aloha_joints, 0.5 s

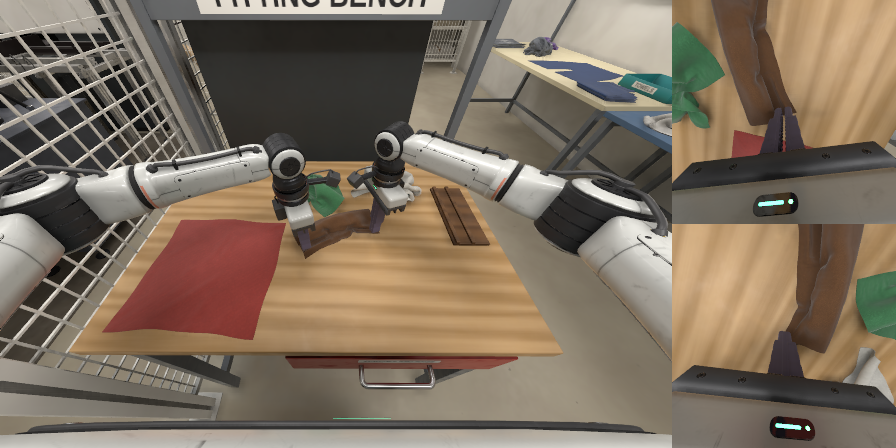R joints 76 19 -82 67 77 -88 -62, 558 -110 888, 0 2 -100, 94 34 1, 0. L joints 79 24 -87 88 79 -85 -7, 496 80 899, 4 -3 -100, -94 -34 -2, 6. Torso joints 402. Base. Head 0 49. Camera 148 1 1369, 66 0 -75, 0 -100 0
[1.375, 0.417, -1.517, 1.528, 1.376, -1.491, -0.116, 0.04, 1.335, 0.329, -1.429, 1.173, 1.352, -1.530, -1.085, 0.00, 0.402, 0.000, 0.000, 0.000, -0.001, 0.850]

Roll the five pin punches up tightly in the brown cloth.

[1.356, 0.388, -1.571, 1.555, 1.272, -1.476, -0.043, 0.00, 1.310, 0.346, -1.441, 1.213, 1.307, -1.482, -1.058, 0.00, 0.402, 0.000, 0.000, 0.000, -0.001, 0.849]
